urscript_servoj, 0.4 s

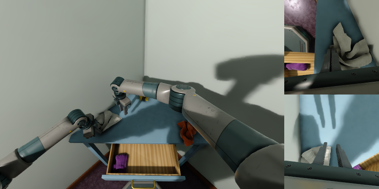R joints 64 -6 -90 60 -114 80 -66, 609 129 875, 0 0 -100, -72 -69 0, 33. L joints 14 45 -39 112 -139 81 -31, 479 289 820, 16 -10 -98, 95 28 13, 2. Torso joints 874. Base. Head 0 49. Camera 134 3 1597, 66 0 -75, 0 -100 0
servoj([1.1246, -0.0972, -1.5627, 1.0468, -1.9860, 1.3956, -1.1525]) # right
rq_move(190) # right
servoj([0.2433, 0.7843, -0.6780, 1.9632, -2.4226, 1.4183, -0.5425]) # left
rq_move(252) # left
set_torso([0.874])
set_base([0.000, 0.000, 0.0000])
set_head([-0.0002, 0.8480])

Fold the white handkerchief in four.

servoj([1.0845, -0.1938, -1.5951, 0.9176, -2.0085, 1.3408, -1.2137]) # right
servoj([0.1042, 0.8099, -0.6257, 2.0668, -2.6114, 1.2643, -0.4503]) # left
rq_move(255) # left
